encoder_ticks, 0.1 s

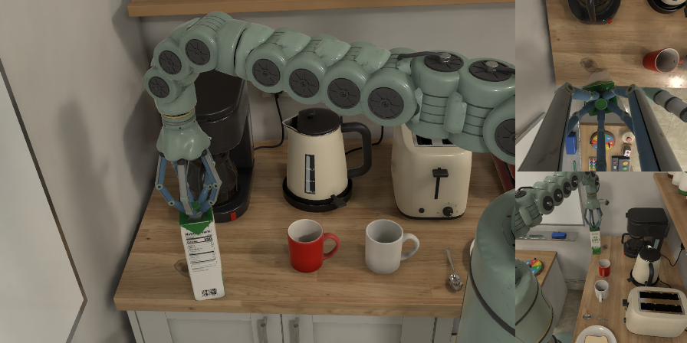R joints -16 29 -4 -1 0 32 -148, 627 249 239, 0 0 -100, -99 13 0, 21, tips 0 -16 191, 15 -5 191, 10 14 191, -10 14 191, -17 -5 191. Torso joints 414. Camera -218 705 1011, 65 -47 -60, -63 -77 -8
1862,2378,1999,2034,2052,2417,369,21,0,-16,191,15,-5,191,10,14,191,-10,14,191,-17,-5,191,414

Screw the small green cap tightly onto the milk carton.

1861,2379,2000,2034,2052,2418,374,6,0,-1,185,-5,3,183,-6,-4,182,4,-6,181,3,4,182,414
